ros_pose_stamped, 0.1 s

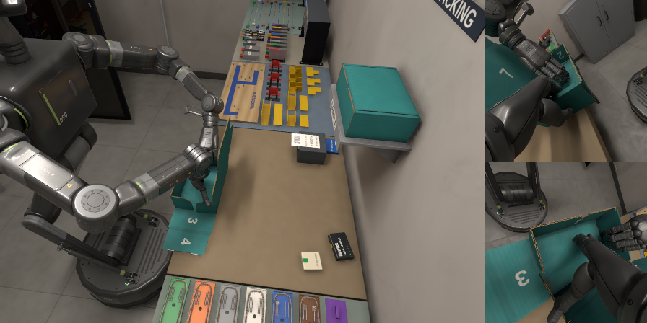R 486 -69 883, 29 -28 -92, -47 79 -39, 96, tips 15 -36 106, 21 130 107, 4 130 108, -13 131 105, -30 124 85. L 458 113 883, 0 -15 -99, 0 99 -15, 4, tips 15 -37 123, 20 -55 124, 4 -57 123, -12 -59 120, -27 -60 109. Base. Camera 685 -680 1733, -7 69 -72, 99 12 2
right_pose: {position: {x: 0.4855, y: -0.0689, z: 0.8834}, orientation: {x: -0.268, y: 0.941, z: -0.178, w: 0.101}}
right_gripper: {position: 0.0960}
right_thumb: {thumb_x: 0.0145, thumb_y: -0.0364, thumb_z: 0.1060}
right_index: {index_x: 0.0211, index_y: 0.1300, index_z: 0.1070}
right_middle: {middle_x: 0.0038, middle_y: 0.1302, middle_z: 0.1081}
right_ring: {ring_x: -0.0128, ring_y: 0.1310, ring_z: 0.1048}
right_little: {little_x: -0.0304, little_y: 0.1241, little_z: 0.0846}
left_pose: {position: {x: 0.4579, y: 0.1131, z: 0.8830}, orientation: {x: -0.002, y: 0.997, z: -0.075, w: 0.002}}
left_gripper: {position: 0.0040}
left_thumb: {thumb_x: 0.0153, thumb_y: -0.0372, thumb_z: 0.1234}
left_index: {index_x: 0.0198, index_y: -0.0554, index_z: 0.1243}
left_middle: {middle_x: 0.0045, middle_y: -0.0570, middle_z: 0.1234}
left_ring: {ring_x: -0.0124, ring_y: -0.0587, ring_z: 0.1204}
left_little: {little_x: -0.0274, little_y: -0.0601, little_z: 0.1089}
base: {forward: 0.0000, left: 0.0000, turn_left: 0.000}

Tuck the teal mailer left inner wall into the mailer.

right_pose: {position: {x: 0.4853, y: -0.0700, z: 0.8758}, orientation: {x: -0.269, y: 0.938, z: -0.192, w: 0.101}}
right_thumb: {thumb_x: 0.0143, thumb_y: -0.0356, thumb_z: 0.1067}
right_index: {index_x: 0.0211, index_y: 0.1296, index_z: 0.1076}
right_middle: {middle_x: 0.0032, middle_y: 0.1348, middle_z: 0.1080}
right_ring: {ring_x: -0.0127, ring_y: 0.1308, ring_z: 0.1050}
right_little: {little_x: -0.0306, little_y: 0.1247, little_z: 0.0834}
left_pose: {position: {x: 0.4575, y: 0.1119, z: 0.8817}, orientation: {x: -0.002, y: 1.000, z: -0.011, w: -0.002}}
left_gripper: {position: 0.0000}
left_thumb: {thumb_x: 0.0192, thumb_y: -0.0717, thumb_z: 0.1052}
left_index: {index_x: 0.0202, index_y: -0.0396, index_z: 0.1171}
left_middle: {middle_x: 0.0048, middle_y: -0.0514, middle_z: 0.1211}
left_ring: {ring_x: -0.0122, ring_y: -0.0570, ring_z: 0.1197}
left_little: {little_x: -0.0267, little_y: -0.0575, little_z: 0.1083}
base: {forward: -0.0001, left: 0.0000, turn_left: 0.000}
